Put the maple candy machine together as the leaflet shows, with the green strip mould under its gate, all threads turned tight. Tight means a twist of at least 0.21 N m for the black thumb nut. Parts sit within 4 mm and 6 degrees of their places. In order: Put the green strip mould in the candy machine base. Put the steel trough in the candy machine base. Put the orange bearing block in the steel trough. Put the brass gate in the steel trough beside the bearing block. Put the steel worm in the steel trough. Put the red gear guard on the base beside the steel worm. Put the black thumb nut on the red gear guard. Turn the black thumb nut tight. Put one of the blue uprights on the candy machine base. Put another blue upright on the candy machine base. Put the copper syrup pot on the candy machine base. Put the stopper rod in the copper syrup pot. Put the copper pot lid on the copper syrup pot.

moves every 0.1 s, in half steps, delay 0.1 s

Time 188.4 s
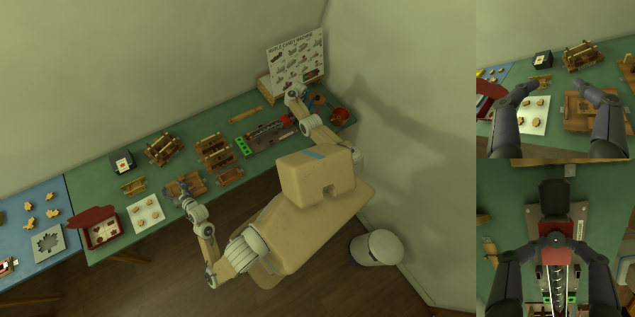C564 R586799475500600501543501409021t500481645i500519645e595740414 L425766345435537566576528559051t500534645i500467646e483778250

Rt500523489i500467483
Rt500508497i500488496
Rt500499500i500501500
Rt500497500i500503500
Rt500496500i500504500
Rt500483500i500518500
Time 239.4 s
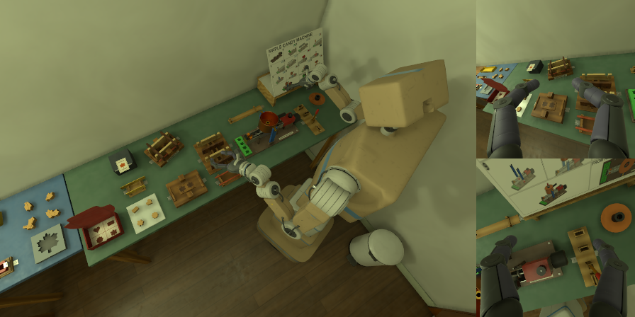C564 R597769502483590539598511516122t500430646i500569647e653743437 L482735369425537555565528571051t500534645i500467646e565751295

hold
hold
hold
hold
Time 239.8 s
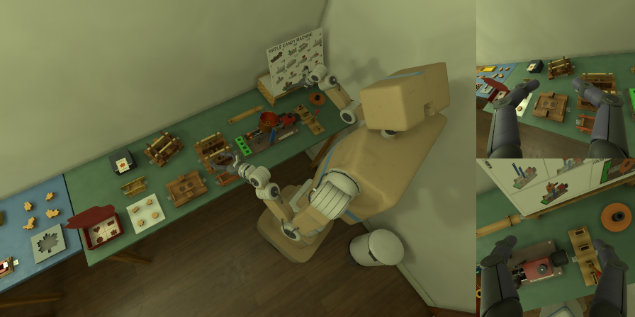C564 R596769501484590540598511516122t500430646i500569647e653743437 L481735368425537555565528571051t500534645i500467646e565751295

hold
hold
hold
R515504490507492502500t500509500i500490500
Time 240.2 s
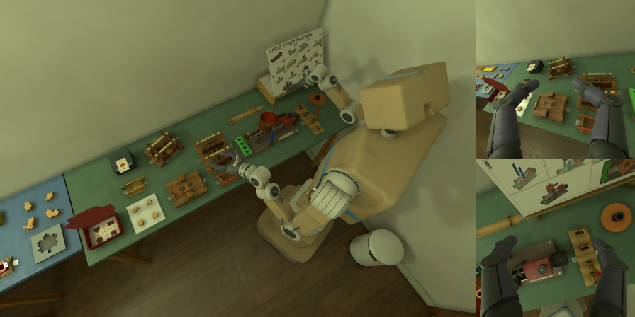C564 R596769501484590540598511516122t500430646i500569647e653743437 L481735368425537555565528571051t500534645i500467646e565751295

R530512478514482503500t500512500i500488500
R549520465520474503500t500511500i500488500
R560526456526470505500t500507500i500488500
R577534450532462505500t500505500i500488500
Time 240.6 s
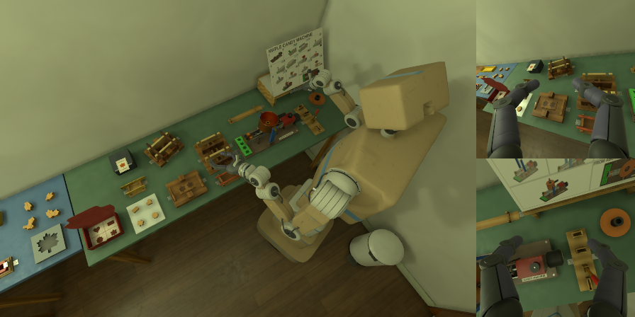C564 R601771497477586545596510528100t500441646i500558647e662748430 L481735368425537555565528571051t500534645i500467646e565751295

R588538445534454506500t500504500i500488500e629512390
R597536446533450507500t500506500i500488500e617496386
R600534448526450507500t500507500i500488500e618474409
R591530453518452508500t500509500i500490500e618460449
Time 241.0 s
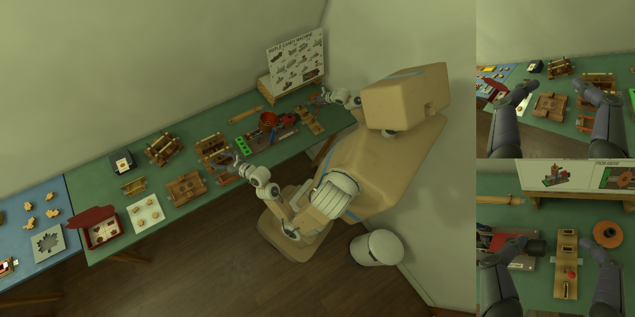C564 R618778487458573554582504557080t500447646i500544647e687751408 L481735368425537555565528571051t500534645i500467646e565751295

R581524461513456506500t500509500i500495500
R560516473507466506500t500508500i500496500
R540508483504478505500t500508500i500498500
R520502490503488501500t500503500i500494499
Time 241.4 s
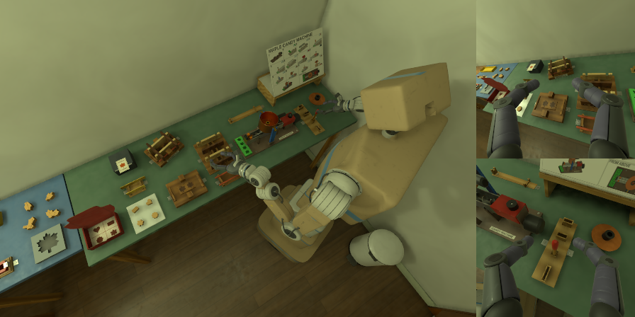C564 R635784478440566546561500580060t500458646i500535647e708742401 L481735368425537555565528571051t500534645i500467646e564751295

Rt500512498i500480495
R499498498500500500500t500503499i500496499
Rt500502500i500505501
R500500500t500503501i500500503
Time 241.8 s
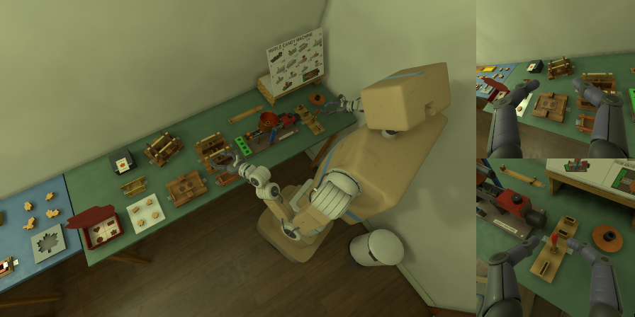C564 R637784477437565543556500583038t500468645i500522644e711740401 L481735368425537555565528571051t500534645i500467646e564751295

R495514504t500504501i500498502
R486530507t500505500i500496500
R478542510501498502500t500505500i500494500
R478546510t500505500i500494500
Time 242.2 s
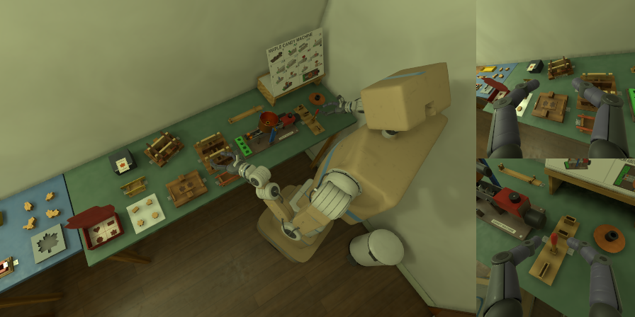C564 R636787478437565543557500582039t500470646i500525647e709742401 L481735368425537555565528571051t500534645i500467646e564751295

R485540510t500505500
R489528506502500499500t500505500i500494500
R496514501t500505500i500494500
R499502498t500505500i500494500
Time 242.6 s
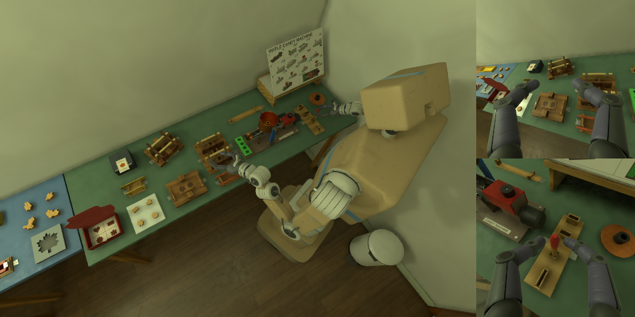C564 R632796480436564543556500583028t500476646i500520647e704745403 L481735368425537555565528571051t500534645i500467646e564751295

Rt500505500i500494500
Rt500505500i500494500
Rt500505500i500494500
Rt500502500i500498499
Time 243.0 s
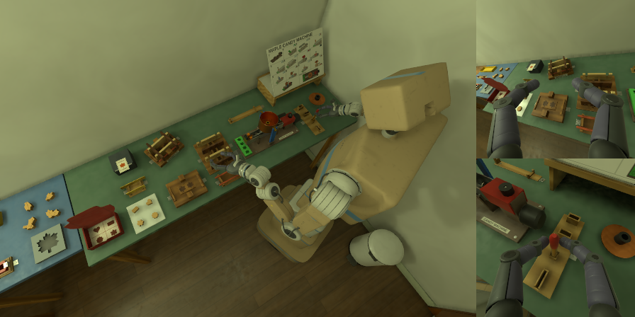C564 R631797481436564543556500583013t500483646i500513647e703745402 L481735368425537555565528571051t500534645i500467646e565751295

Rt500511495i500482491
Rt500523488i500466478
Rt500531481i500457467
Rt500530482i500458468
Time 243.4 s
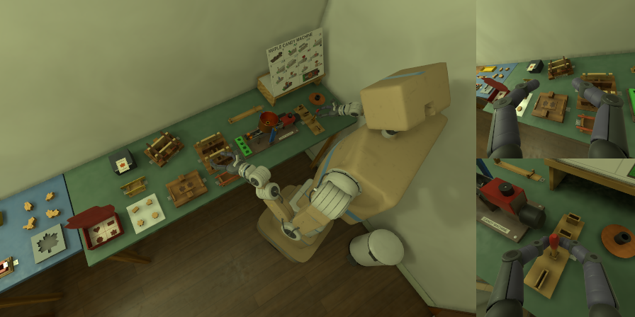C564 R631797481436564543556500583009t500485646i500510646e703745402 L481735368425537555565528571051t500534645i500467646e564751295

Rt500529483i500458469
hold
R501488497
R501476497
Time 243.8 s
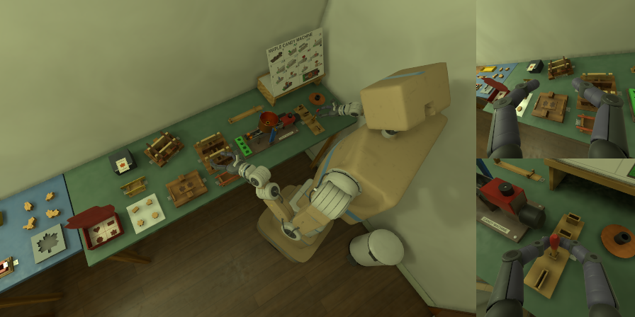C564 R631797481436564543556500583008t500486645i500510646e703745402 L481735368425537555565528571051t500534645i500467646e564751295

R501464497
R501456497
R501454497
R500458500
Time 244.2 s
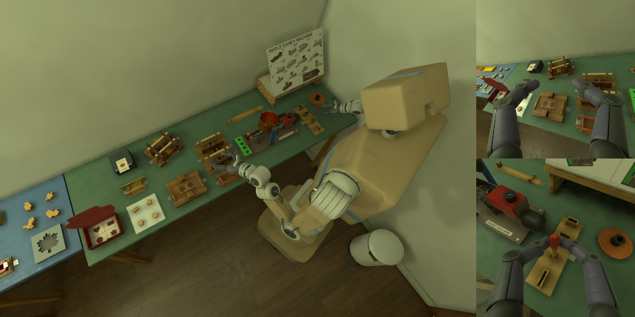C564 R631792481437564543556499583008t500486645i500510646e705744403 L481735368425537555565528571051t500534645i500467646e565751295

R499474498
hold
hold
hold
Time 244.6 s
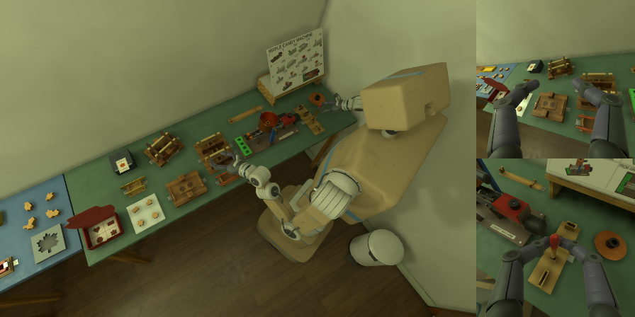C564 R631786481437564543556499583008t500486645i500510646e707743404 L481735368425537555565528571051t500534645i500467646e565751295

R485486493501500502500
R466472489
R445458484501502504500
R434450482501502504500
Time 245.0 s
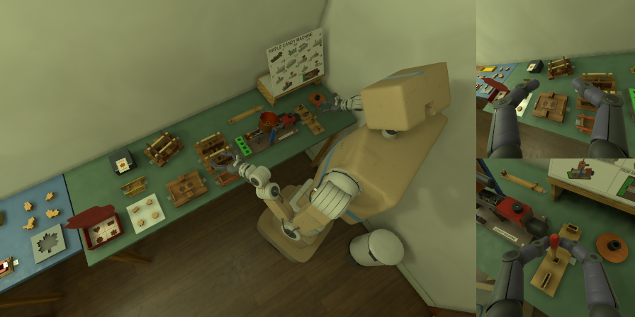C564 R629785480436564543556500583008t500486645i500510646e705744405 L481735368425537555565528571051t500534645i500467646e564751295

R430448479501502504500
R428446478504502505500
R418442475
R408436472502500506500
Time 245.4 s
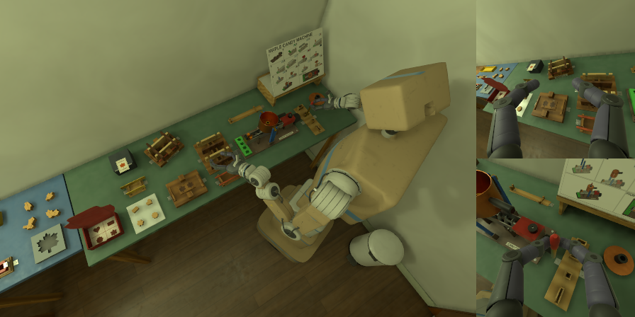C564 R613774476435561545557500582008t500486645i500510646e697748406 L481735368425537555565528571051t500534645i500467646e565751295

R403434470
R398432468501500504500
R410438470501500504500
R423444471e455502521
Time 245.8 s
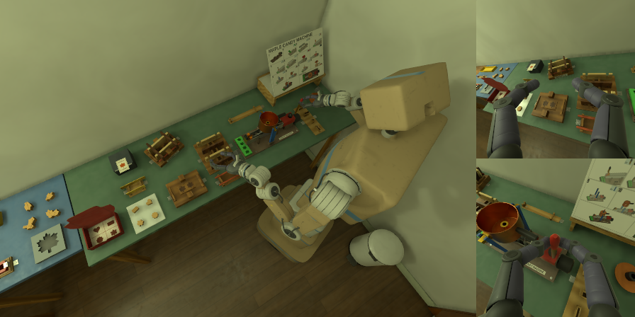C564 R593761471434559546558501582008t500486645i500510646e678752407 L481735368425537555565528571051t500534645i500467646e565751295

R431450470499498503500e502488608
R430454467e500464675
R422452467498498501500
R416456463496496500500
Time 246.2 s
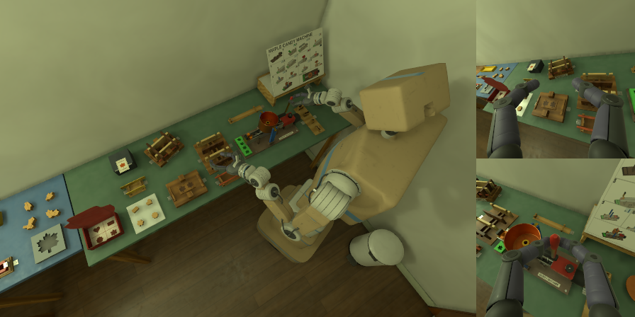C564 R576749465432558545556502583008t500486645i500510646e673750427 L481735367425537555565528571051t500534645i500467646e565751295

R406452454494494500500
R415468451494492500500
R437492462494490500500
R464522477494492500500
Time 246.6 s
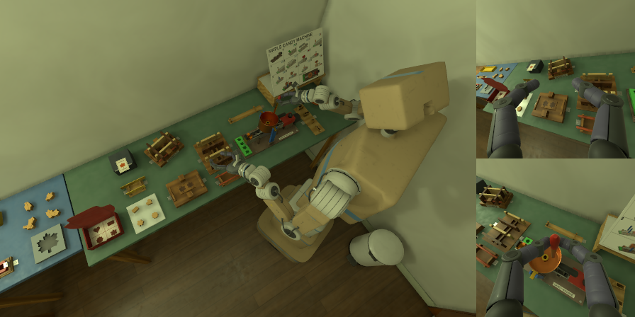C564 R558742457432560541554504584008t500486645i500510646e655743439 L481735368425537555565528571051t500534645i500467646e565751295

R488544490
R500554500
R505554502
R504540499
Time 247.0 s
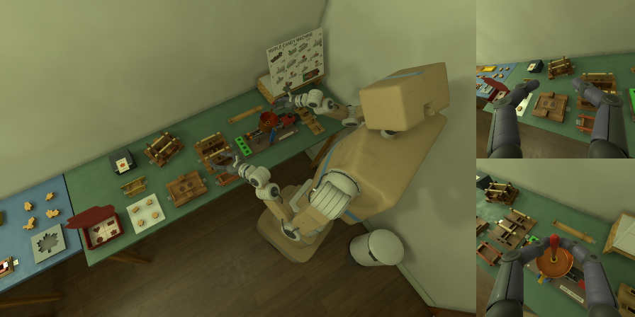C564 R552748454431562537551506586008t500486645i500510646e653745432 L481735367425537555565528571051t500534645i500467646e565751295

R503522497
R504508499
R504500499
hold
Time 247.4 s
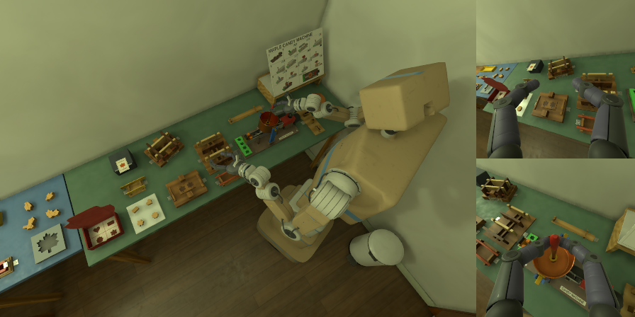C564 R553756455430562537551506586008t500486645i500510646e656747431 L481735368425537555565528571051t500534645i500467646e565751295

hold
hold
hold
R499506496500504500500
R500514496501510502500
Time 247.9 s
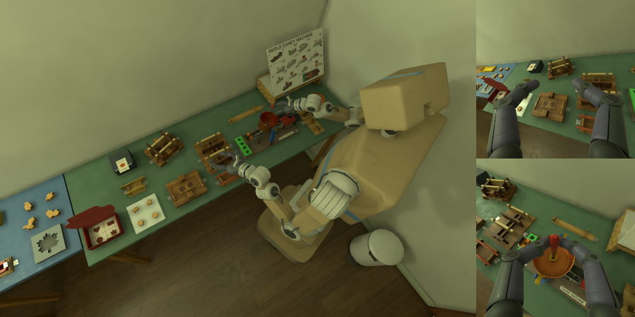C564 R553756455430562537551506586008t500486645i500510646e656747431 L481735368425537555565528571051t500534645i500467646e565751295

R502514499
R504510500
R504508499
R503506497
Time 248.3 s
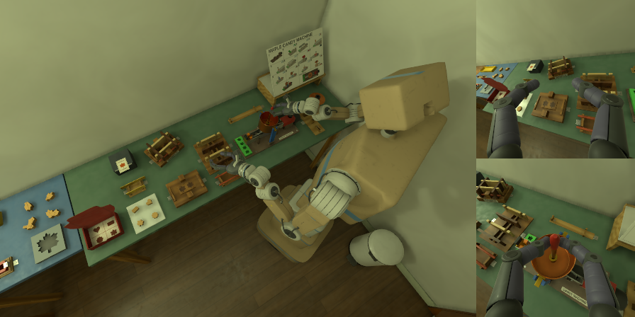C564 R552759455432561540555506584008t500486645i500510646e656745435 L481735368425537555565528571051t500534645i500467646e565751295

R501504497
hold
hold
hold
hold
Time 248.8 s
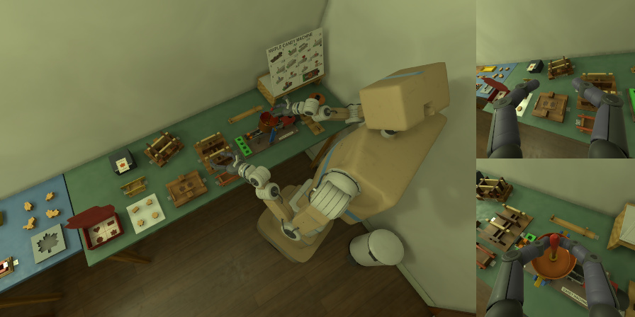C564 R552761454432561540554506584008t500486645i500510646e656745435 L481735368425537555565528571051t500534645i500467646e565751295

hold
R504496499
hold
R504496499
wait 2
R502506499500502500500
R502516499
R501520497500502500500
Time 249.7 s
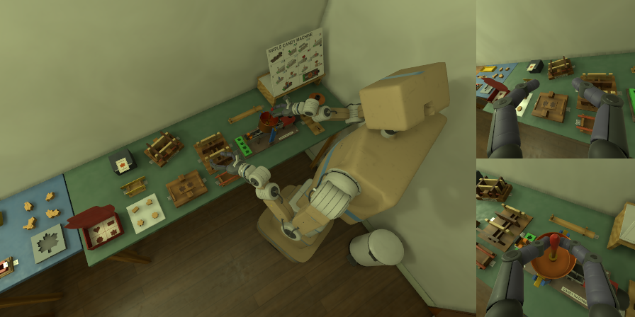C564 R552762455432561541555506583008t500486645i500510646e656745435 L481735368425537555565528571051t500534645i500467646e565751295

R500522496500502500500
R501516497500502500500
R501510497
R503504497
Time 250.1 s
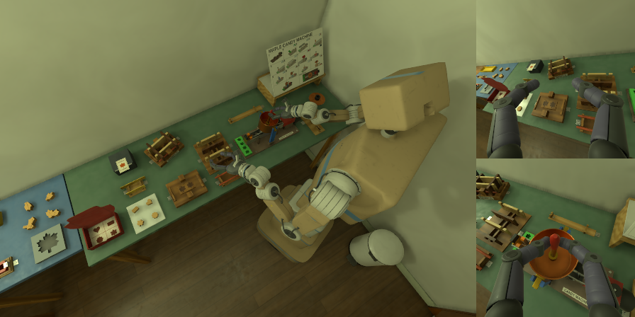C564 R552767454433561541556506582008t500486645i500510646e657745434 L481735368425537555565528571051t500534645i500467646e565751295

hold
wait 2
Rt500515493i500475487
Rt500501500i500499500
Rt500498500i500502500
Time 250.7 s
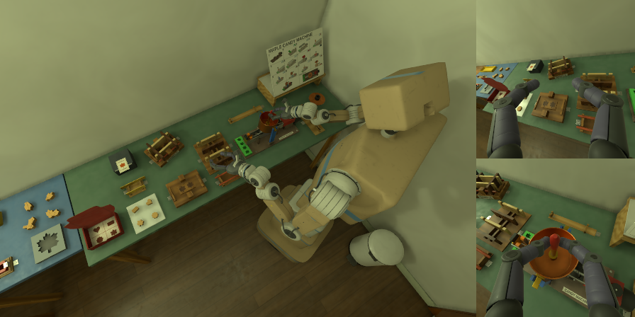C564 R552767454433561541556506583008t500486645i500511646e657745434 L481735368425537555565528571051t500534645i500467646e565751295

Rt500496500i500504500
Rt500489500i500512499
Rt500475500i500527499
R502498499t500474501i500529500
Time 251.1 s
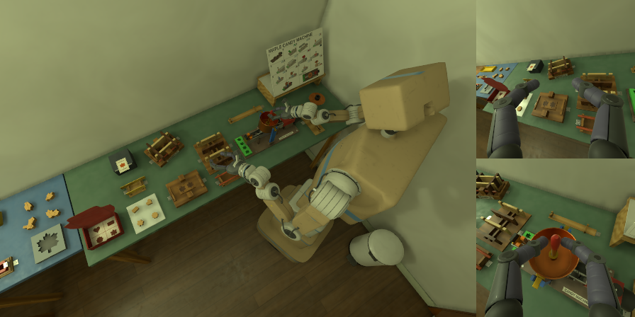C564 R552767454433561541556506583024t500477645i500518646e657745434 L481735368425537555565528571051t500534645i500467646e565751295

Rt500483500
hold
hold
Ri500501500
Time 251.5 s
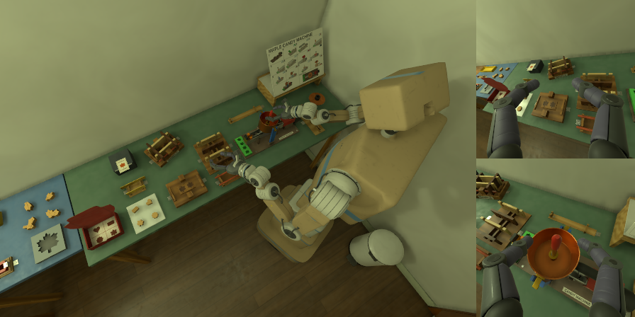C564 R552767454433561541556506583071t500456646i500544646e657745434 L481735368425537555565528571051t500534645i500467646e565751295

hold
R506490498
R512476493e500492517
R520456490
R527438488
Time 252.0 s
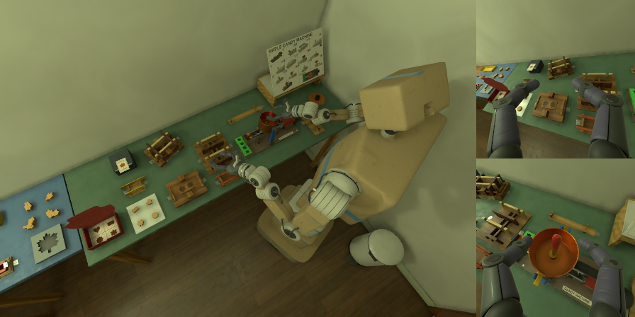C564 R553764453433561541556506583071t500456646i500544646e657745435 L481735368425537555565528571051t500534645i500467646e565751295

R540440492500502500500
R551456506499506498500
R566480529499510498500
R583506550499514496500
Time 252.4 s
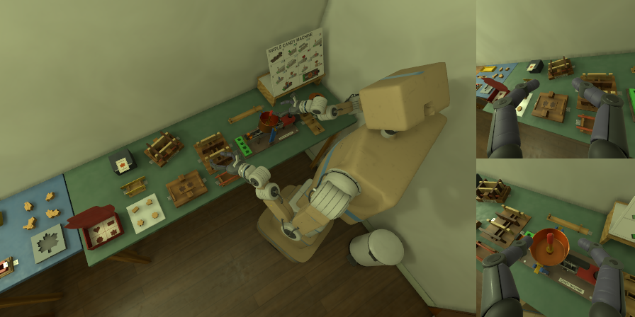C564 R562754454434561543558506581071t500456646i500544646e658739447 L481735368425537555565528571051t500534645i500467646e565751295

R587528561499514496500
R587540568499514498500e603562404
R589550573499514498500e595564366
R593556578501514497500e573544370
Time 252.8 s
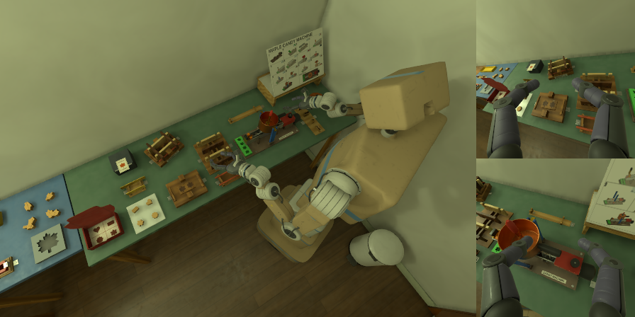C564 R579760467439563548566506575071t500456646i500544646e675743441 L481735368425537555565528571051t500534645i500467646e565751295

R597564581501514497500e559518412
R592562581501514497500
R590562580501514497500
R591562577501514497500
